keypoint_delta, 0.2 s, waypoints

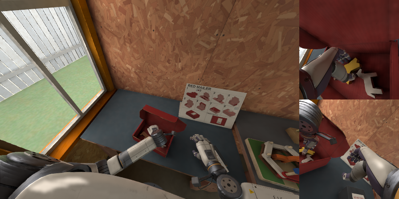R 245 579 204, -5 85 52, -5 -52 85, 52, tips 15 13 124, 21 81 125, 4 80 125, -12 81 122, -27 83 109. L 43 727 331, -1 100 -1, 20 0 -98, 49, tips 15 -14 124, 21 -79 125, 4 -78 125, -13 -80 122, -27 -81 110. Camera 749, 0 72 70, 100 0 0

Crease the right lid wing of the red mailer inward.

R511496516475502488497503498t500500500i500500500m500500500r500500500l500500500 L497478498498501497502499507t500500500i500499501m500500500r500500500l500500500
